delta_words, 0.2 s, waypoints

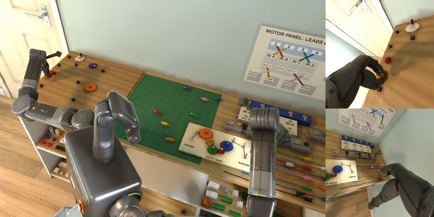R 389 733 550, 0 100 0, 87 0 49, 96, tips 15 -12 123, 21 106 124, 4 106 125, -13 107 122, -28 104 102. L -630 989 1205, 0 100 0, 47 0 -88, 9, tips 15 -34 124, 24 -58 125, 6 -58 125, -10 -41 58, -21 -39 53. Base. Camera 1058, 3 72 69, 100 -4 0

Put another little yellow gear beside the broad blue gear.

R right 0 tipaway 0 L right 49 up 26 near 2 cw 5 close 9t500493498i499502499m500503499r500499499l500499499 B500500500
